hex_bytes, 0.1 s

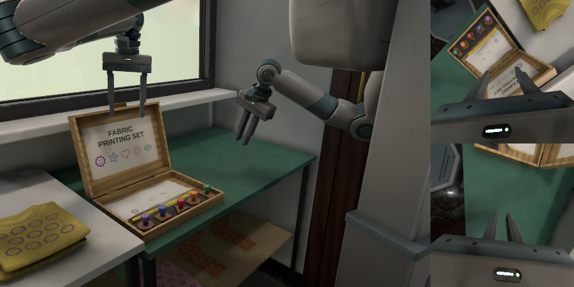R 105 353 1063, -25 94 23, -70 -34 62, 22. L -250 225 896, -6 100 -5, -96 -7 -28, 72. Base. Camera 502, 1 33 94, 100 -3 0

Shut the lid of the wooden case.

800800800800800800D407797F375F82C82E715650800800800
